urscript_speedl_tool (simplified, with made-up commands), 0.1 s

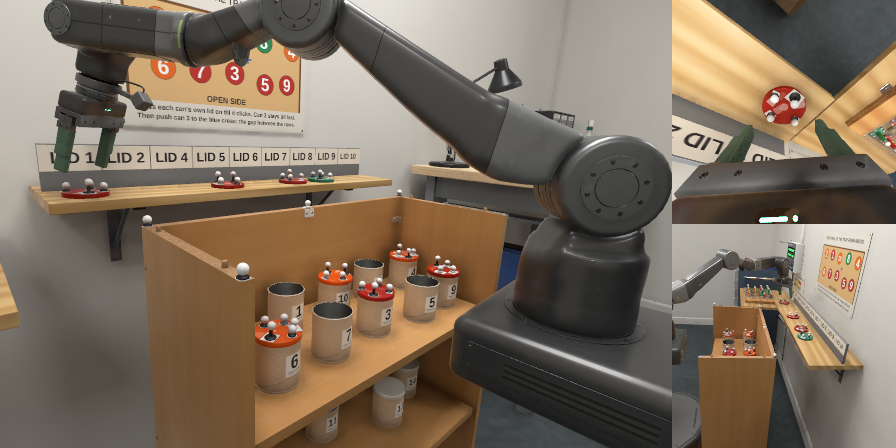R -457 69 718, -31 95 4, -11 0 -99, 88. Base. Camera 390, 1 22 98, 100 -4 0

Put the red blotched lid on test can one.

speedl(in_tool([0.015, 0.002, 0.042, 0.00, 0.00, 0.00]), a=5)
rq_move(51)
set_base([0.000, 0.000, 0.00])
